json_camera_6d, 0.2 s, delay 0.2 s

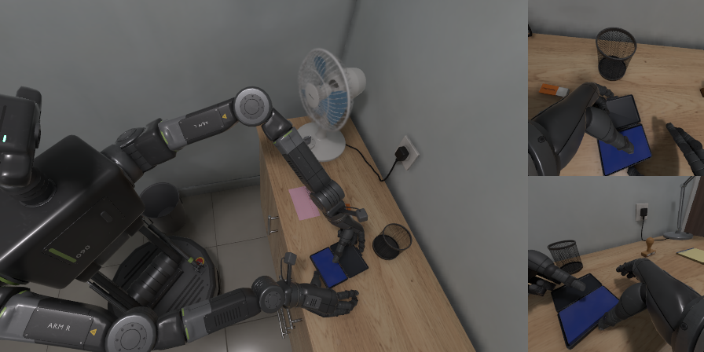R 204 311 776, 56 0 83, 79 31 -53, 96, tips 15 -13 123, 21 106 124, 4 106 125, -13 107 122, -28 104 102. L 257 235 817, -4 97 22, -83 10 -55, 73, tips 15 12 123, 16 -107 123, 6 -44 75, -10 -40 66, -21 -39 60. Camera 845, 0 -56 -83
{"right": {"position": [0.204, 0.311, 0.776], "rotation": [0.260, -0.949, -0.176, 0.790, 0.314, -0.527], "gripper": 0.096, "thumb": [0.015, -0.013, 0.123], "index": [0.021, 0.106, 0.124], "middle": [0.004, 0.106, 0.125], "ring": [-0.013, 0.107, 0.122], "little": [-0.028, 0.104, 0.102]}, "left": {"position": [0.257, 0.235, 0.817], "rotation": [0.561, 0.204, -0.802, -0.827, 0.095, -0.554], "gripper": 0.073, "thumb": [0.015, 0.012, 0.123], "index": [0.016, -0.107, 0.123], "middle": [0.006, -0.044, 0.075], "ring": [-0.010, -0.040, 0.066], "little": [-0.021, -0.039, 0.060]}}

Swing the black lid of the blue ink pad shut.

{"right": {"position": [0.204, 0.310, 0.776], "rotation": [0.260, -0.950, -0.175, 0.789, 0.313, -0.528], "gripper": 0.096, "thumb": [0.015, -0.012, 0.123], "index": [0.021, 0.106, 0.124], "middle": [0.004, 0.106, 0.125], "ring": [-0.013, 0.107, 0.122], "little": [-0.028, 0.104, 0.102]}, "left": {"position": [0.248, 0.217, 0.784], "rotation": [0.562, 0.203, -0.802, -0.826, 0.093, -0.556], "gripper": 0.072, "thumb": [0.015, 0.012, 0.123], "index": [0.014, -0.105, 0.124], "middle": [0.007, -0.043, 0.075], "ring": [-0.010, -0.040, 0.066], "little": [-0.021, -0.039, 0.060]}}
